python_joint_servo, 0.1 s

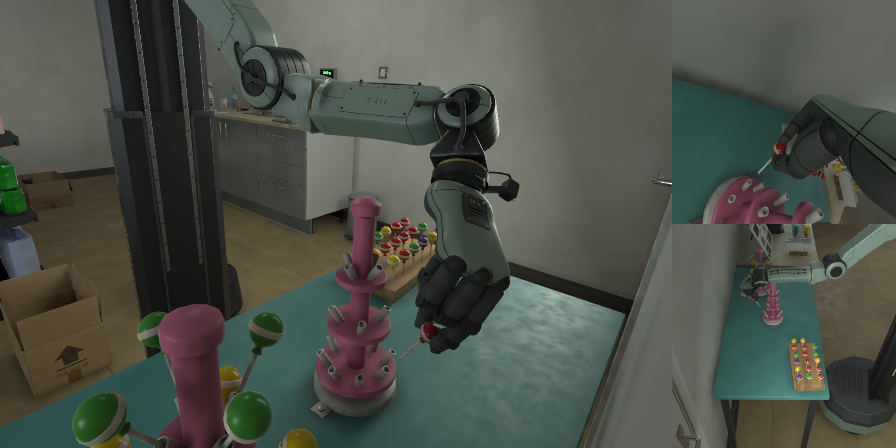R joints -19 39 50 -40 -77 43, 752 94 154, -17 -32 -93, 90 -44 -1, 10, tips 19 35 149, 21 75 150, 8 53 76, -14 51 67. Torso joints 794. Base. Camera 993 -219 418, -77 54 -35, 57 82 3
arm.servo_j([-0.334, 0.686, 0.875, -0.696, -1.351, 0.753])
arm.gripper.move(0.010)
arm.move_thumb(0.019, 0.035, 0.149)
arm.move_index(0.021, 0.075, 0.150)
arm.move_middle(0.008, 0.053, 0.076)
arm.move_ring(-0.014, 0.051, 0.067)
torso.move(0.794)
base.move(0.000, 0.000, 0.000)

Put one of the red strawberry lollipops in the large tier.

arm.servo_j([-0.331, 0.685, 0.861, -0.690, -1.344, 0.748])
arm.gripper.move(0.000)
arm.move_thumb(0.021, 0.046, 0.146)
arm.move_index(0.023, 0.064, 0.147)
arm.move_middle(0.008, 0.054, 0.076)
arm.move_ring(-0.014, 0.052, 0.067)
